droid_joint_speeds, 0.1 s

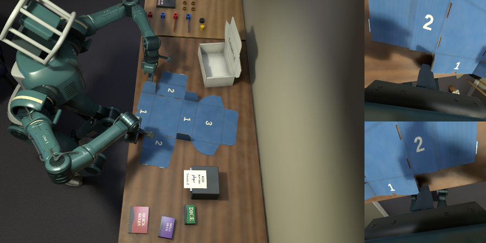R joints 110 49 -109 111 -70 69 -123, 424 -147 48, 0 27 -96, 1 -96 -27, 0. L joints 88 52 -82 113 -81 82 -118, 422 150 48, 1 -28 -96, 1 -96 28, 0. Torso joints 189. Base. Camera 679 -853 1374, -4 52 -85, 98 18 6

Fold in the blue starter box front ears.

[-0.06, -0.34, 0.07, -0.05, -0.01, -0.16, 0.27, 1.00, 0.08, -0.35, -0.10, -0.05, -0.04, -0.14, 0.31, 1.00, -0.004, 0.000, 0.000, 0.00]
